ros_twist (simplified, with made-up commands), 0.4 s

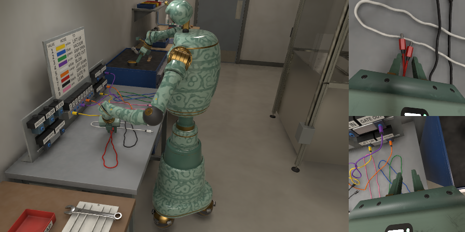R 410 -363 255, 50 0 -87, 0 -100 1, 26. L 408 268 16, 8 -45 -89, -98 -18 0, 28. Base. Camera -84 1515 827, 9 -88 -47, -99 -13 5

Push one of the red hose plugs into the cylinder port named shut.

right_twist: {linear: {x: 0.000, y: 0.000, z: 0.000}, angular: {x: 0.00, y: 0.00, z: 0.00}}
right_gripper: {position: 0.026}
left_twist: {linear: {x: 0.001, y: -0.002, z: 0.002}, angular: {x: 0.00, y: 0.00, z: 0.00}}
left_gripper: {position: 0.000}
cmd_vel: {linear: {x: 0.000, y: 0.000}, angular: {z: 0.000}}
